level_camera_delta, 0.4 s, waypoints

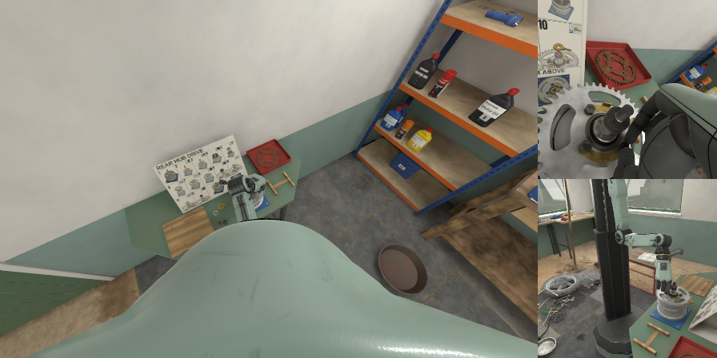R -78 847 448, -4 100 -7, 48 8 87, 1, tips 22 42 129, 24 69 131, 8 54 75, -14 52 67. Base. Head -3 58. Camera 992, 0 85 53, 100 0 0

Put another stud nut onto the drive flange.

R498502498500552499499t500507497i501494497m500499501r500499500 B500500501
